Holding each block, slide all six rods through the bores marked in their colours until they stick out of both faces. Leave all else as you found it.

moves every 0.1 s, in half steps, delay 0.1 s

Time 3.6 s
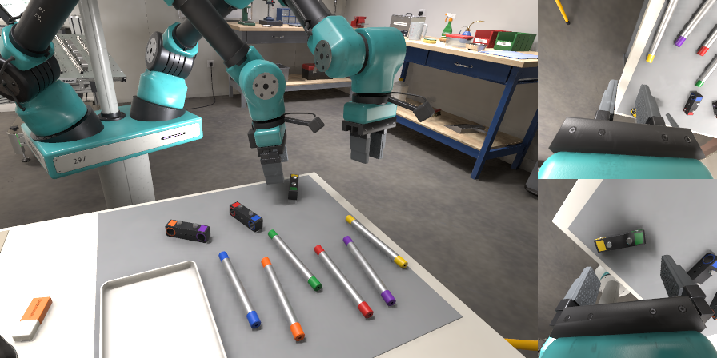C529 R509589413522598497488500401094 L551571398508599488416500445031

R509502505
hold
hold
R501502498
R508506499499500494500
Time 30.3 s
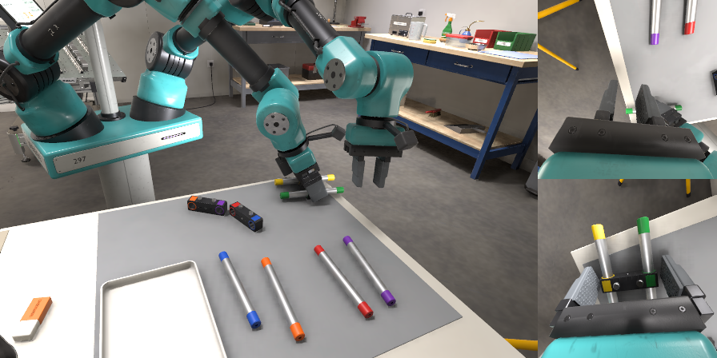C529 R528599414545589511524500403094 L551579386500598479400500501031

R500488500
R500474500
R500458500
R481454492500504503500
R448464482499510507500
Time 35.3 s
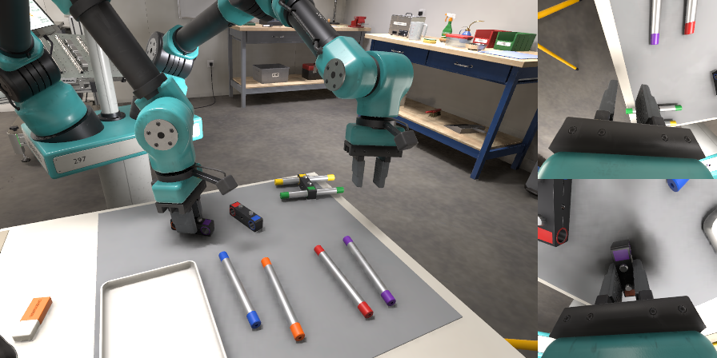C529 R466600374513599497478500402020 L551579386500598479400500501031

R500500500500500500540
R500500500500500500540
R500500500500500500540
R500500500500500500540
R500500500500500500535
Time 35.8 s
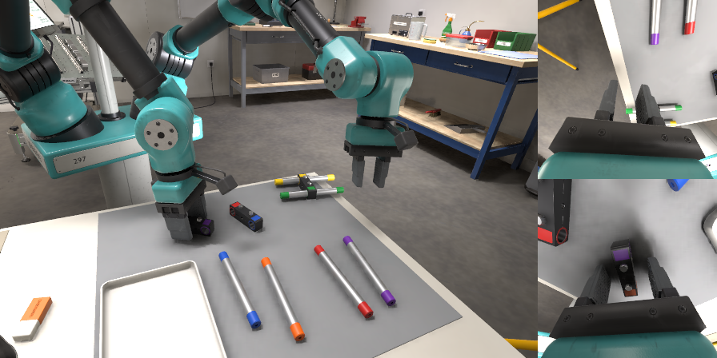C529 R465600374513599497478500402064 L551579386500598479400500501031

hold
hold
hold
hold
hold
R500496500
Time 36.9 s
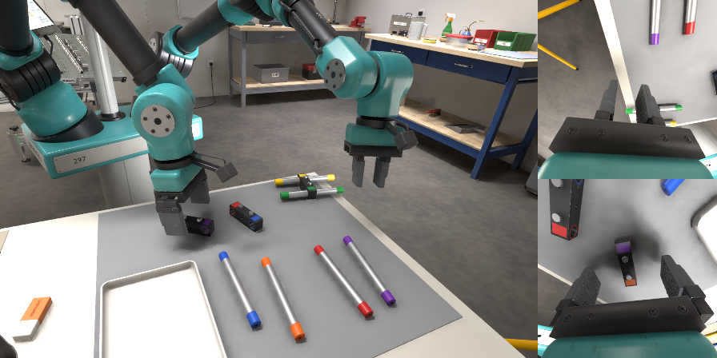C529 R466593374514599497480500402094 L551579386500598479400500501031

R523482503500470490500
R526492503499466489500
R526498503500464487500
R526500503502466488500
R527502504502466488500
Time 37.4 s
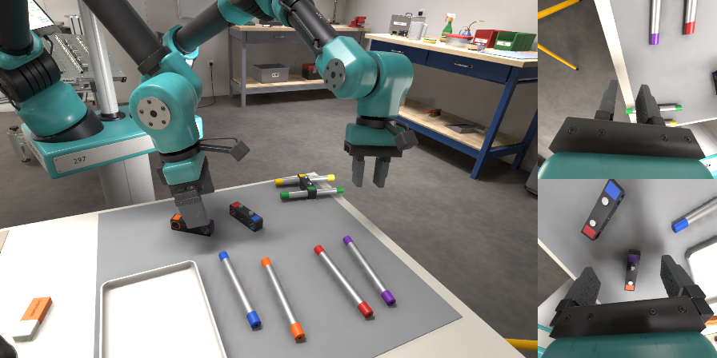C529 R472589375525597502510500400094 L551579386500598479400500501031

R526502506503464487500
R526500506504464488500
R526500506504464488500
R526502506504464488500
R525502504506464489500
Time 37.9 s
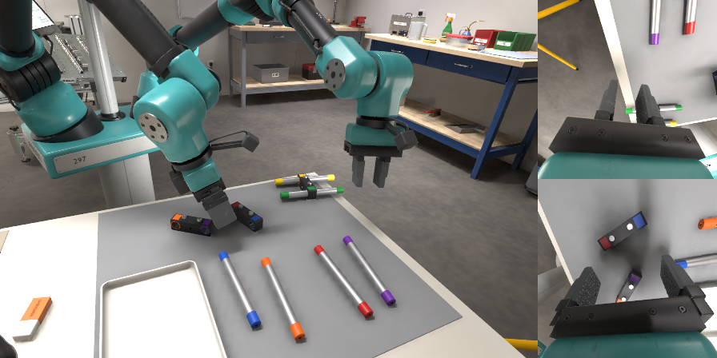C529 R480590377533593515542500409094 L551579386500598479400500501031

R523502506507466491500
R522502505506468492500
R518500504505476494500
R510500503504484495500
R504500501502492497500
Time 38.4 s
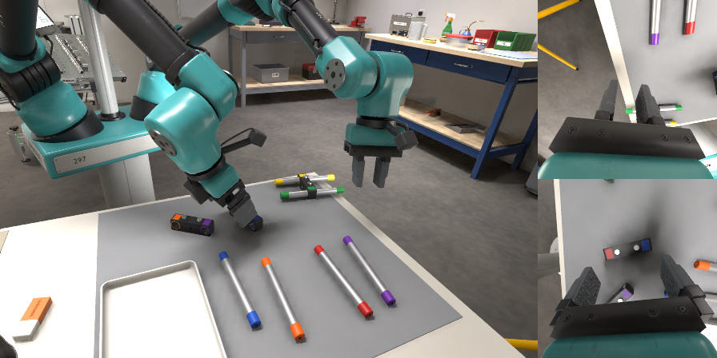C529 R485590378533590529566500425094 L551579386500598479400500501031

R501500498501496498500
hold
R500500500
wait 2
R513506510500498500500
R525516520500496500500
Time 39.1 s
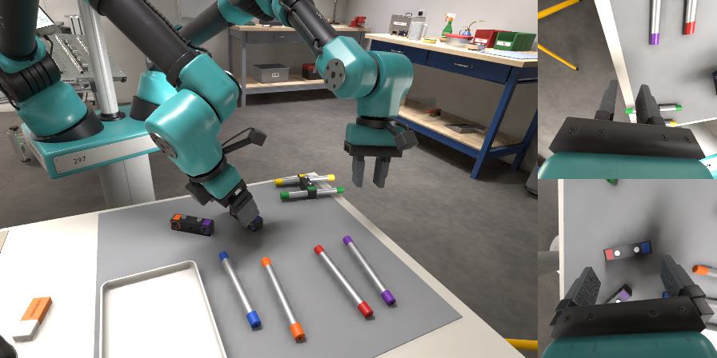C529 R486590378534589531568500427094 L551579386500598479400500501031

R531530525
R530538524500498500500
R521534519
R513520510
R505510504
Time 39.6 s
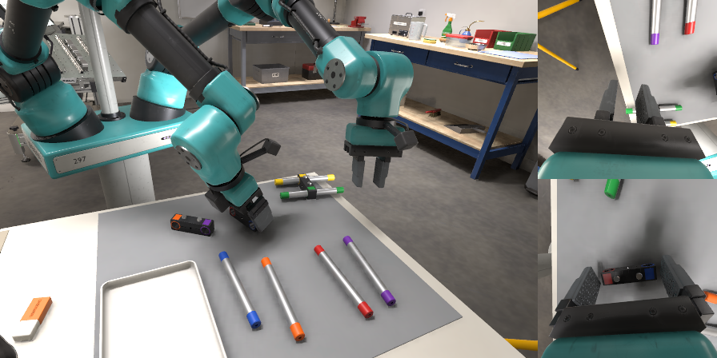C529 R493597384532589532570500428094 L551579386500598479400500501031

hold
hold
hold
R500500500500500500460
R500500500500500500460
R500500500500500500460
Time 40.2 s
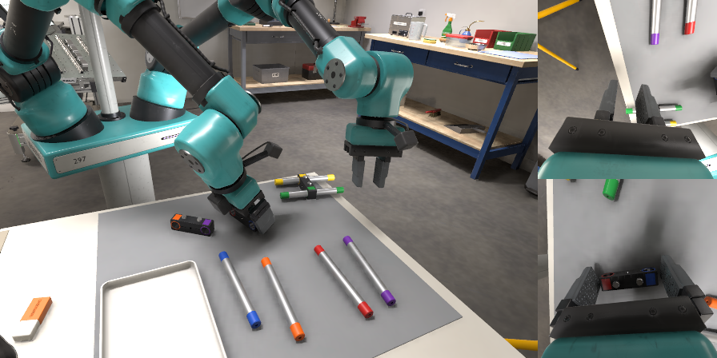C529 R493599384533589532570500428089 L551579386500598479400500501031

R500498500500500500460
R500498500500500500490
R500500500500500500490
R500492500500500500490 L495502493500498500500
R501478498 L484506485500494500500
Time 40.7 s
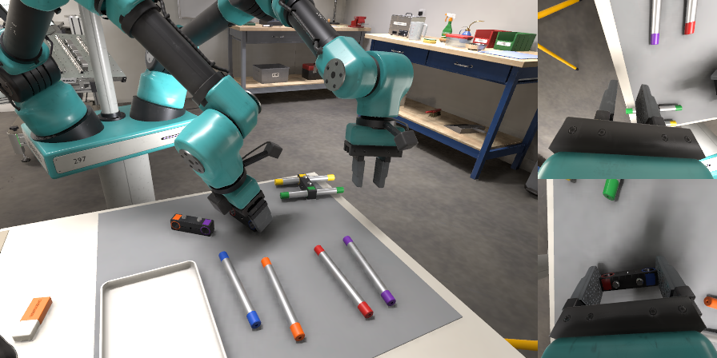C529 R493599384533589532570500428080 L551579386500598479400500501031

R490458490500496500500 L466516468500486500500
R476440476500488500500 L447524451500478500500
R458442456500478500500 L433528436500474500500
R440464440500470500500 L428532433500470500500
R431488430500466500500 L431534435500470500500
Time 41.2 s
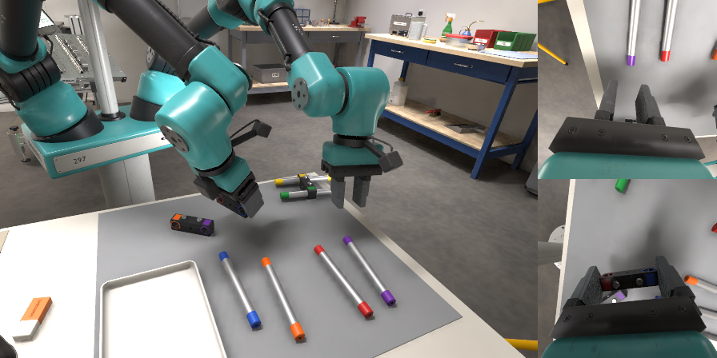C529 R487586377529589535578500437080 L538585374504598479402500482031

R429498426500464500500 L436530439500474500500
R427502424500464500500 L449522452500480500500
R428504427500466500500 L470512471500488500500
R426504426499464502500 L484508485500494500500
R427504424499464502500 L492504494500496500500
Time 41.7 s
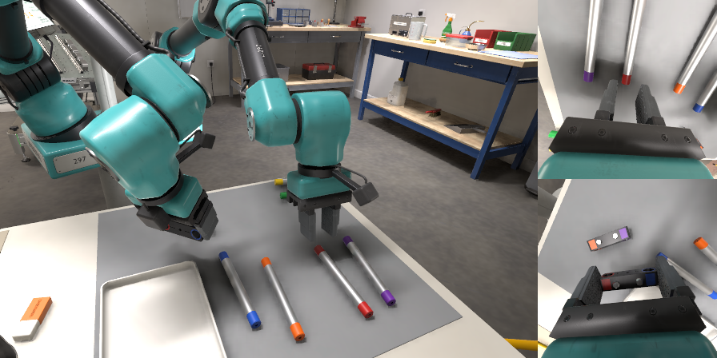C529 R466586357516589543594499467080 L524591361508598481407500464031

R434502429500466500500
R439502436502470501500 L498500499
R450502450499476502500
R468502467499484502500
R485502483500492500500
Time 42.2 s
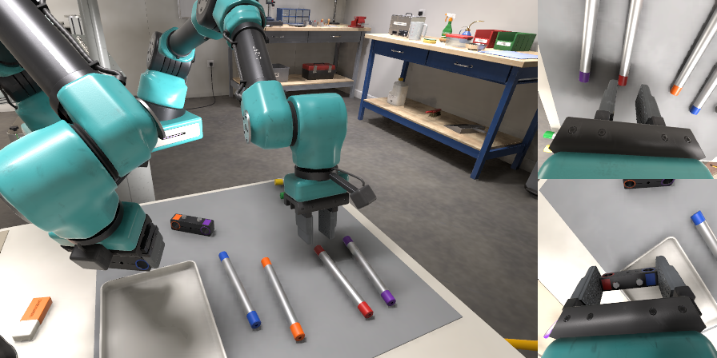C529 R450586340503589545600500494080 L524592361508598481407500463031

R495502493
hold
hold
L508510493
L514520488
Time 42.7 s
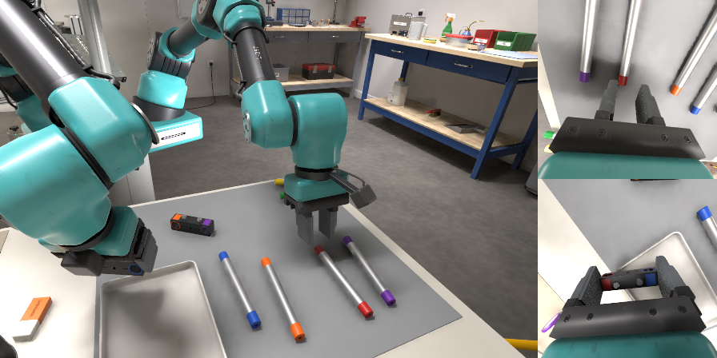C529 R449587338502589545600500496080 L524592360508598481407500463031

R500500500 L517532485500502500500
L516534482
L510530485
L503518490
L501508496
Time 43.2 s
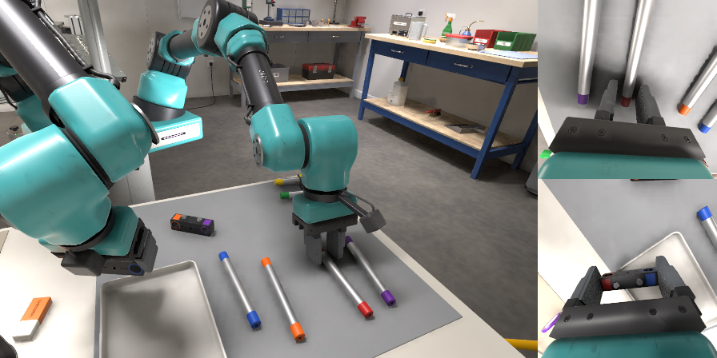C529 R449587338502589545600500496080 L527599356508598481407500464031

hold
hold
L501502498500500500469
hold
hold
hold
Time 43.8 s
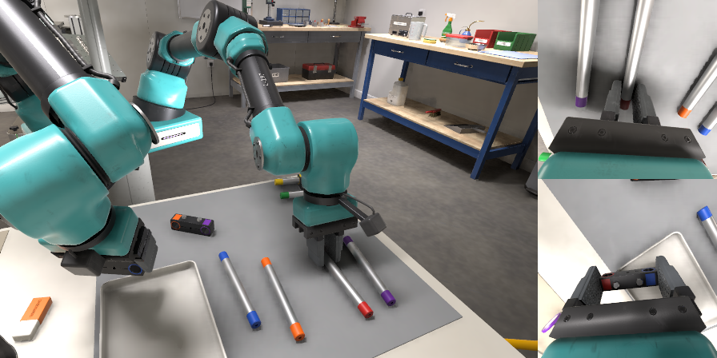C529 R449587338502589545600500496080 L527600356507598481407500464016

hold
hold
L500492500
L500476500
L486452504
L464432513500504500500
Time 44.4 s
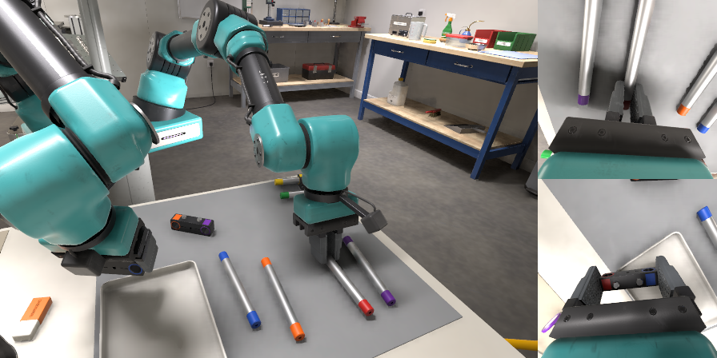C529 R449587338502589545600500496080 L528598356508598481407500464014

L438430520500510500500
L415448527500512500500
L403470532500514500500
L395482536500514500500
L395492536502514501500
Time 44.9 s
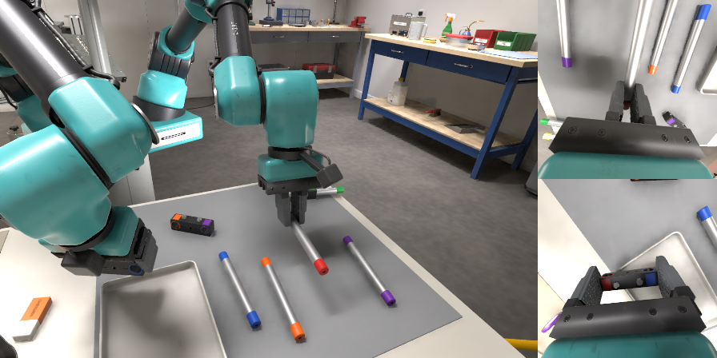C529 R449587338502589545600500496080 L509583362507598480404501472014

L396496535502516501500
L395496536502516501500
L395496536500514500500
L395498536499514502500
L395498536500514503500
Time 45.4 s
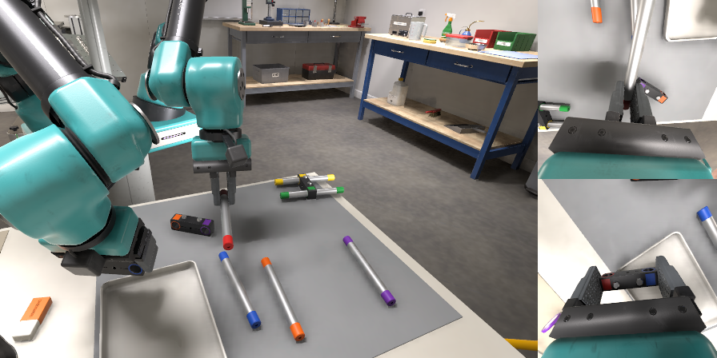C529 R449587338502589545600500496080 L480582372504598480401501485014

L394496533502514501500
L392498527500516500500
L399498512500514500500
L409500489502512501500
L437502473502508501500
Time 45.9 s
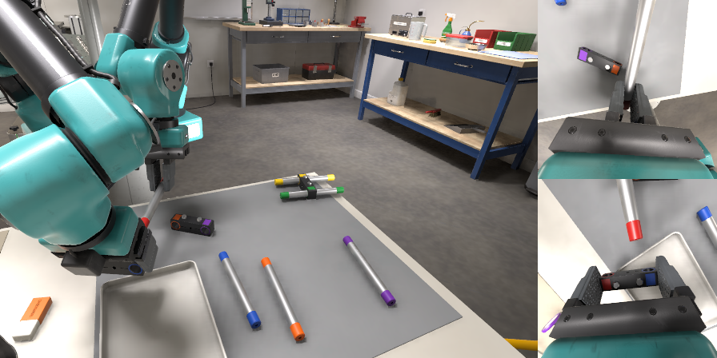C529 R449587338502589545600500496080 L451581380501598479400501499014

L471504469500504500500
L493502477
hold
hold
hold
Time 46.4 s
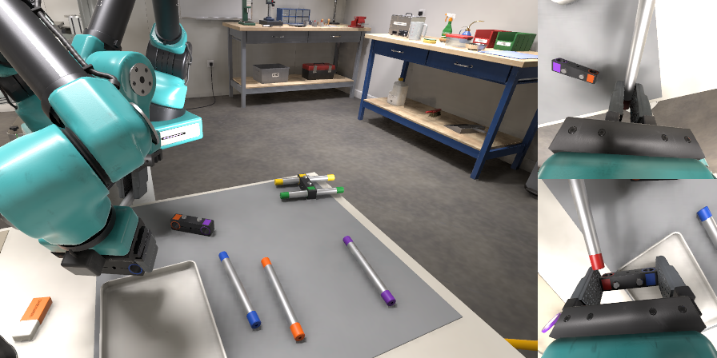C529 R449587338502589545600500496080 L442582374500598480400500503014

hold
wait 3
L502510497500502500500
L505518494500504500500
L505520491
L502518491
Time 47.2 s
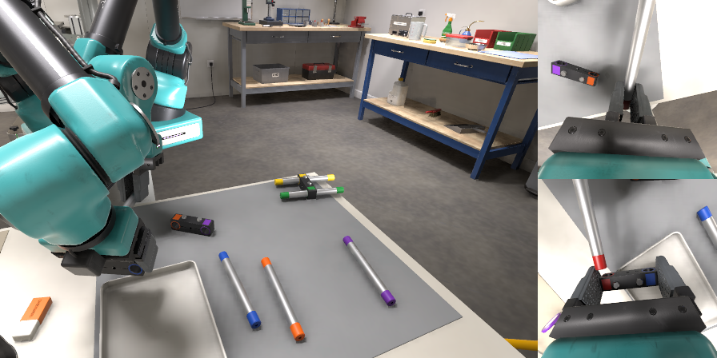C529 R449587338502589545600500496080 L443583373499598480400500505014

L502514491
L500506490
L499502492
L499500492
L499500489
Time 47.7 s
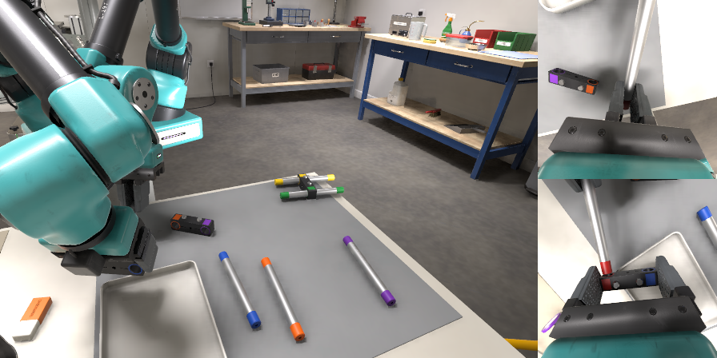C529 R449587338502589545600500496080 L443586371499598480400500505014

L497500488
L499500492
hold
hold
L501498493
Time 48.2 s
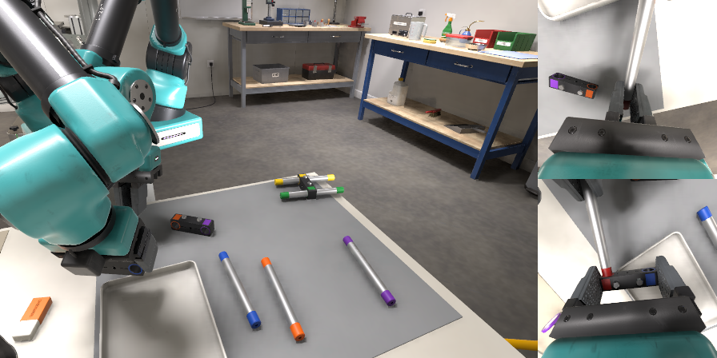C529 R449587338502589545600500496080 L443587368499598480400500505014

L501498483
L499500479
L499500479
L498500486
hold
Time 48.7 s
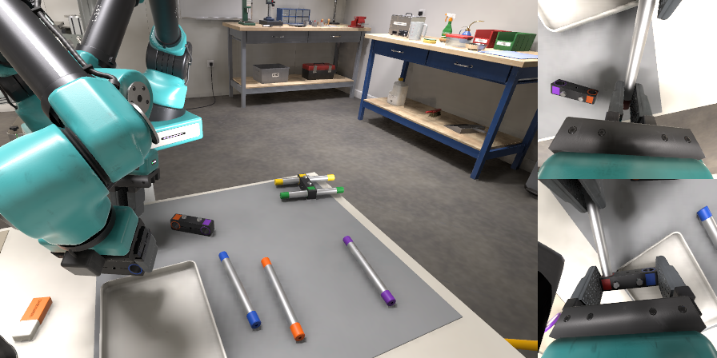C529 R449587338502589545600500496080 L443586364499598480400500505014

hold
hold
L500500487
L498500473
L498500455
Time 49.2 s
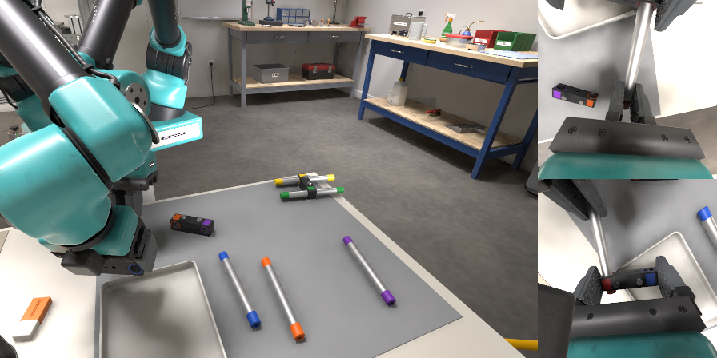C529 R449587338502589545600500496080 L443586362499598480400500505014

L498498442
L498498448
L500500464500500500500
R500500503500500500500 L499500482
L499500494
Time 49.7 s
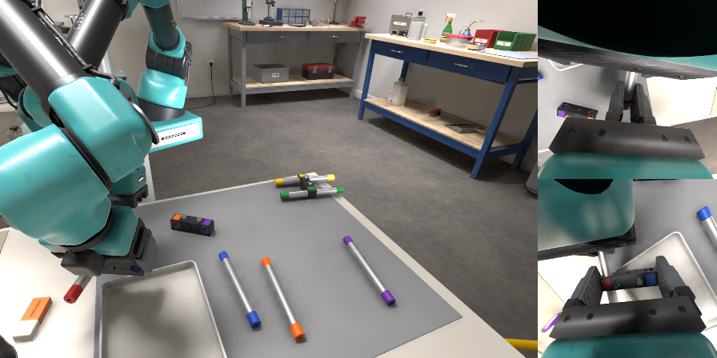C529 R449587338502589545600500496080 L442586350499598481400500505014

hold
hold
L500500500500500500517
hold
hold
hold
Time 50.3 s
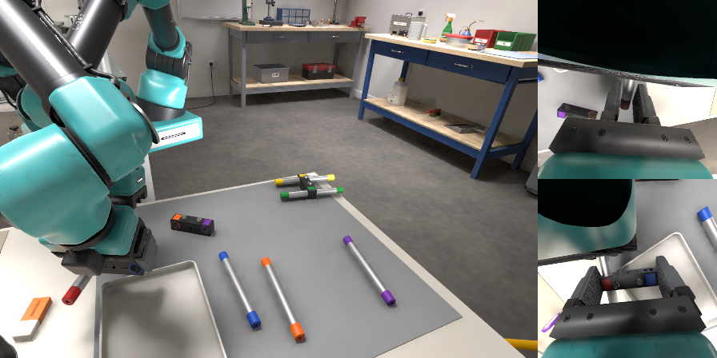C529 R449587338502589545600500497080 L442586350499598480400500505026

L502498501
L502490507
L509482515500498500500
L535482523500488500500
L565488524500478500500
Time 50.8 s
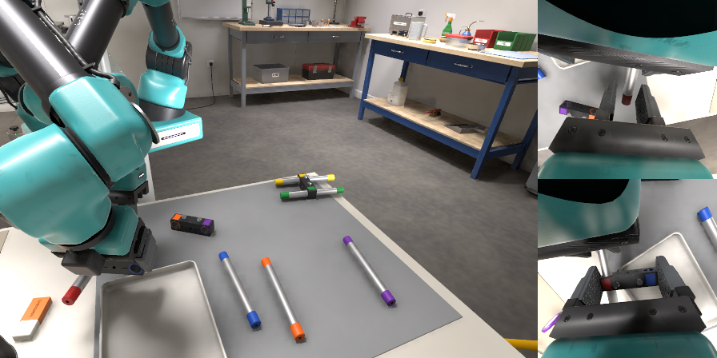C529 R449587338502589545600500497080 L443584351499598480400500504031

L583502518500472500500
L592516509500468500500
L594526503500466500500
L592528499498468499500
L581526498498472499500
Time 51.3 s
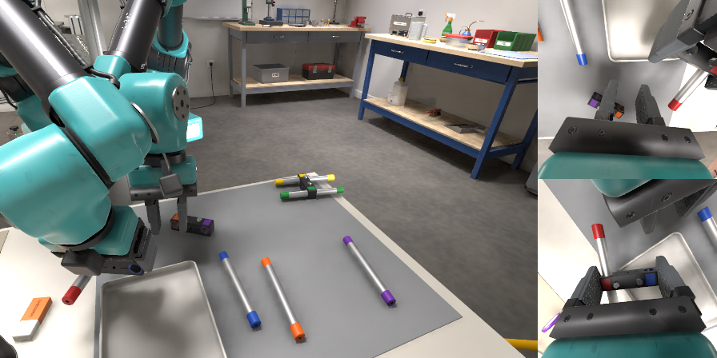C529 R449587338502589545600500497080 L465586355504598481403500477031

L571524498500476500500
L547516499500484500500
L526508500498490499500
L513504500
L508504499500498500500
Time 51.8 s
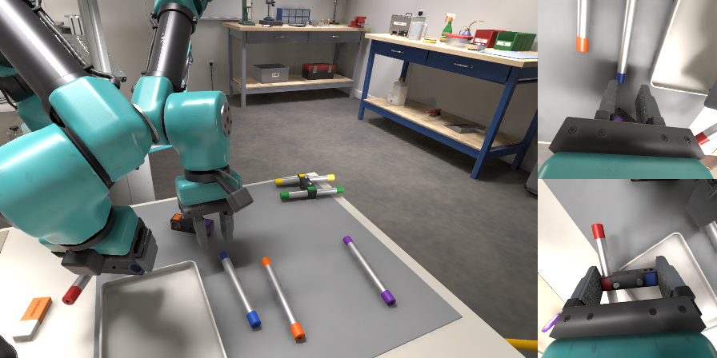C529 R449587338502589545600500497080 L481591355508598481409500459031

hold
hold
hold
L507508495
L516518487
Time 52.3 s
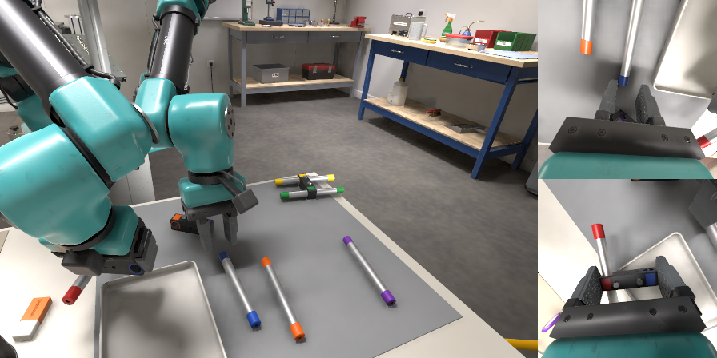C529 R449587338502589545600500497080 L482592355509598481409500458031

L519532482
L518536481
L512530484
L506518489
hold
